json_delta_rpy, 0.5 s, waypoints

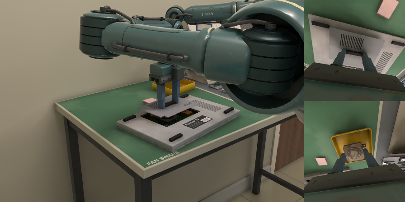R 598 -181 64, 0 0 -100, 0 -100 0, 54. L 434 32 58, 1 0 -100, 0 -100 0, 48. Base. Camera -198 721 425, 66 -65 -36, -71 -71 -2

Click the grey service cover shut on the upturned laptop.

{"right": {"position": {"x": 0.2, "y": 0.4, "z": -0.6}, "grip": 0.45}, "left": {"position": {"x": -5.2, "y": -3.2, "z": -9.4}, "rotation": {"roll": -0.6, "pitch": 0.5, "yaw": -0.2}, "grip": 0.35}, "base": {"forward": -0.3, "left": 0.2, "turn_left": 0.0}}
